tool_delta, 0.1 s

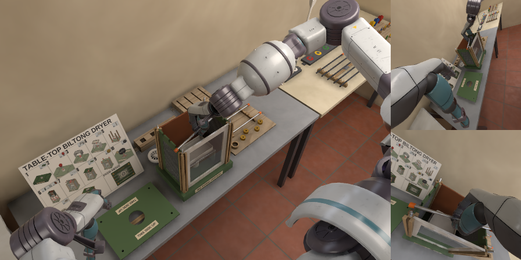R 15 969 843, 3 100 -4, -59 5 80, 0, tips 21 52 151, 30 64 154, 6 63 153. L -252 814 373, 0 100 0, -7 0 -100, 119, tips 22 14 152, 30 -130 154, 6 -130 154. Base. Camera 1241, 0 75 66, 100 0 0

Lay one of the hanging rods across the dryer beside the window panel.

R500499501506501508500t502510496i499492497m500499499 L500500500 B500500500
